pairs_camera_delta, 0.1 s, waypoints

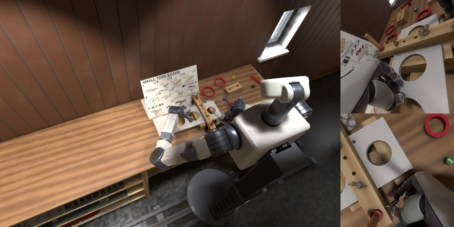R 325 69 1506, -65 68 35, 37 -13 92, 4, tips 14 34 124, 15 63 126, 6 44 74, -10 40 66, -21 40 59. L 106 14 1533, 0 47 88, -60 71 -38, 13, tips 15 -32 124, 21 -61 126, 4 -61 125, -13 -62 122, -27 -64 109. Base. Camera 1362, 6 -54 -84

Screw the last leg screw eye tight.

R: position x=+1 y=+1 z=+1 rotation rx=-9.3 ry=+10.1 rz=+4.5 grip=-4 thumb thumb_x=+3 thumb_y=+1 thumb_z=+0 index index_x=+0 index_y=-2 index_z=+0 middle middle_x=+0 middle_y=+0 middle_z=+0 ring ring_x=+0 ring_y=+0 ring_z=+0 little little_x=+0 little_y=+0 little_z=+0 | L: position x=+3 y=+4 z=+5 rotation rx=-0.1 ry=+0.0 rz=+0.0 grip=-13 thumb thumb_x=+5 thumb_y=-4 thumb_z=-1 index index_x=+0 index_y=+0 index_z=-1 middle middle_x=+0 middle_y=+0 middle_z=-1 little little_x=+0 little_y=+0 little_z=+0 | base forward=+0 left=+0 turn_left=+0.0
